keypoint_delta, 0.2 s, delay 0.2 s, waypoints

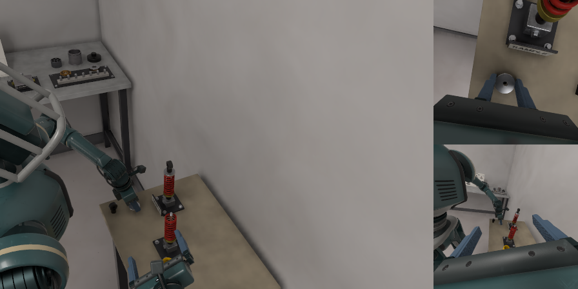R -67 747 533, -30 19 93, 83 -43 36, 110. L -202 1123 999, 28 95 14, 47 -1 -88, 40. Base. Camera 1143, 6 63 78, 100 -10 0

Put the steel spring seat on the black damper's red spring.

R500500500 L501490498482500535519500466 B499500500
